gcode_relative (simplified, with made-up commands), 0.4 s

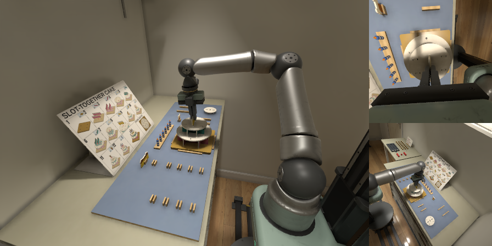R 409 -270 141, -10 0 -99, -99 3 10, 3. Base. Camera 275 419 518, 22 -84 -50, -97 -23 -3

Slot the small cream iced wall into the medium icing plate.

G91 G1 X0.0 Y-1.0 Z-4.5 A0.0 B0.0 C0.0 S0.0
